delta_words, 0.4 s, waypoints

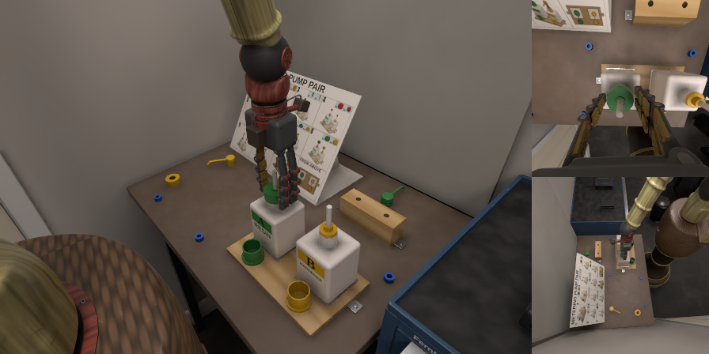R -14 446 559, 0 100 0, 68 0 -73, 59. Base. Camera 610, -5 59 80, 100 8 0

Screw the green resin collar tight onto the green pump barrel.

R away 1 tipaway 0 close 14 B500500500
